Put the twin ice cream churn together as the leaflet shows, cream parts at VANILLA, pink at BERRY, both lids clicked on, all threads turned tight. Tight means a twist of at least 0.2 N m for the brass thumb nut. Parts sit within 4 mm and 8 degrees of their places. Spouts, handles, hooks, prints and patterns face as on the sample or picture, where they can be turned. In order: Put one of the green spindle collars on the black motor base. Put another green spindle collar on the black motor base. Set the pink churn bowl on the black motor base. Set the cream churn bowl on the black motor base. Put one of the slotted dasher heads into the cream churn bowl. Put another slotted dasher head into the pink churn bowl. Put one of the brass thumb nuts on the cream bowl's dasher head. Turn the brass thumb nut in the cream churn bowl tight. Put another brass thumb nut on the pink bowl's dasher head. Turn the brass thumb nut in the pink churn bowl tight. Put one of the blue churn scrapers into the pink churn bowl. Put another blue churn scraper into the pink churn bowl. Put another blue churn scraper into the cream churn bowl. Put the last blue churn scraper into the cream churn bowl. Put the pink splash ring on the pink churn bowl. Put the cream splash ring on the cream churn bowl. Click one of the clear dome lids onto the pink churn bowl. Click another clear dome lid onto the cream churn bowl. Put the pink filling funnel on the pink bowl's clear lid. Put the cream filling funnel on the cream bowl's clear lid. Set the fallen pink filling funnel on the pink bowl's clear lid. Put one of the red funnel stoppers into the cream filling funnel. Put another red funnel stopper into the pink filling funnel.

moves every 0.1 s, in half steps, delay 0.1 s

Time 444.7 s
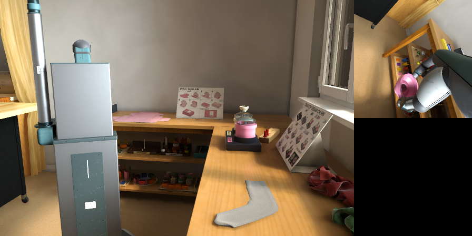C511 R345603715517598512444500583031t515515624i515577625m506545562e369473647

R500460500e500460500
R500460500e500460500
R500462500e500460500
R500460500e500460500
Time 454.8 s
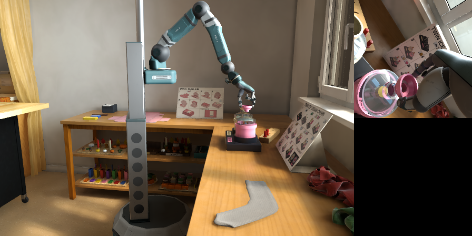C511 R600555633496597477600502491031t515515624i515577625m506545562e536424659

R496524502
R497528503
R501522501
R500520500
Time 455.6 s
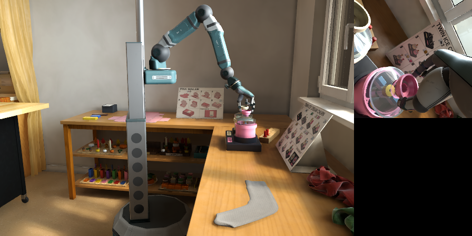C511 R599562634497597478600501490031t515515624i515577625m506545562e540429658

hold
Rt500508499i501492499
Rt501500500i500500501
Rt500498500i500502500
Rt500496500i500504500
Rt500490500i500510499m500499503
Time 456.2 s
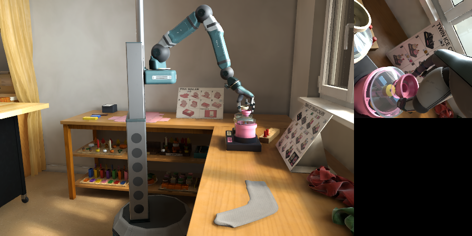C511 R599563634497597478600501490034t515513624i515580625m506545562e540429658

Rt500485500i500517499m500499507
Rt500488500i500513500m500498507
Rt500494500i500506500m500499507
Rm500500505
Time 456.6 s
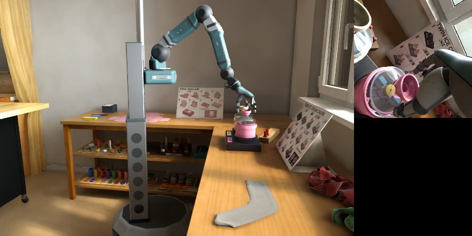C511 R599563634497597478600501490054t515499624i515595625m506543570e540429658

Rm500501504
hold
hold
R500492500
R500476500
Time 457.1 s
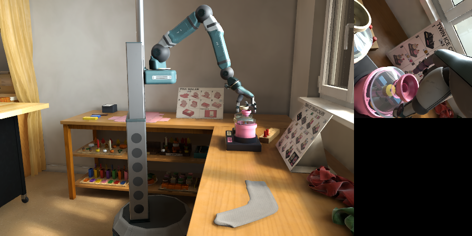C511 R599563634497597478600501490054t514499624i515594625m506544574e539429658

R500462500
R499456501
R500458500
R500464500
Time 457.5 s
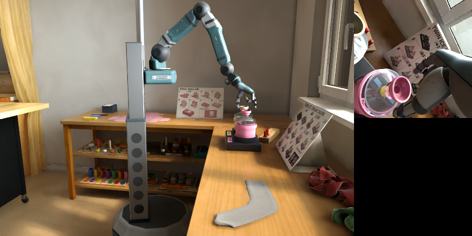C511 R599554634497597478600501490054t514499624i515594625m506544574e535423660

R500474500
R500488500
hold
hold
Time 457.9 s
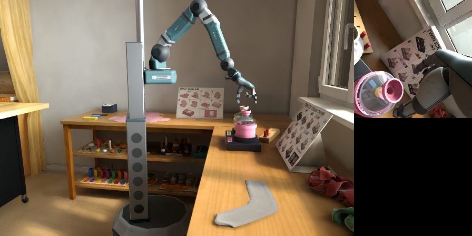C511 R599550634497597478600501490054t514499624i515594625m506544574e533420661

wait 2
Rt501496500i501506499m500501505
Rt500484497i503518494m499512525
Rt499473491i505529487m497546541
Rt500471484i505529484m498577530
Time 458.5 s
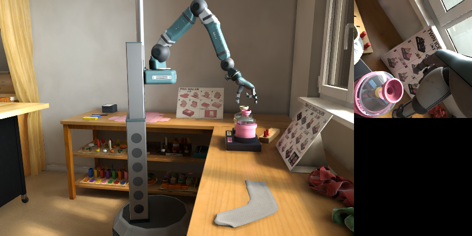C511 R599550634497597478600501490071t515490623i516605622m505548589e533420661

Rt498479486i504519487m499576509
Rt499490491i502509493m500548493
Rt501495495
Rt502498496
